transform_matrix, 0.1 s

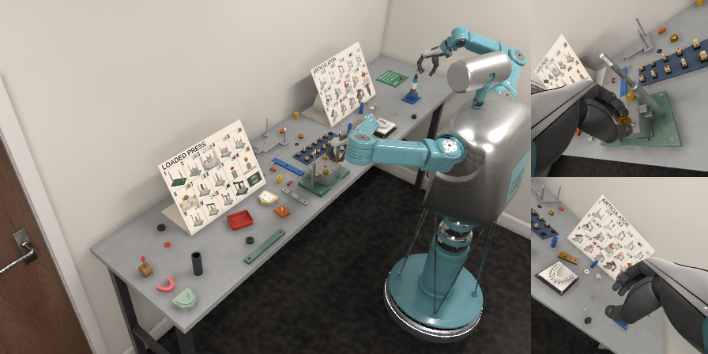R 432 -350 297, 0 0 -100, 100 0 0, 29, tips 15 25 124, 23 69 125, 7 69 125. L 490 244 108, 0 0 -100, -87 -49 0, 15, tips 16 -32 124, 24 -62 125, 6 -61 125. Base. Camera -367 1674 1388, 51 -57 -64, -75 -66 0
right matrix: -0.002 1.000 0.001 0.432 1.000 0.002 0.000 -0.350 0.000 0.001 -1.000 0.297; gripper: 0.029; thumb: 0.015 0.025 0.124; index: 0.023 0.069 0.125; middle: 0.007 0.069 0.125
left matrix: 0.494 -0.870 -0.001 0.490 -0.870 -0.494 0.000 0.244 0.000 0.001 -1.000 0.108; gripper: 0.015; thumb: 0.016 -0.032 0.124; index: 0.024 -0.062 0.125; middle: 0.006 -0.061 0.125
base: 0.000 0.000 0.000

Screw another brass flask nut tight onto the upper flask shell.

left matrix: 0.494 -0.870 -0.001 0.491 -0.870 -0.494 0.000 0.243 0.000 0.001 -1.000 0.108; gripper: 0.001; thumb: 0.016 -0.045 0.120; index: 0.023 -0.054 0.123; middle: 0.006 -0.056 0.123
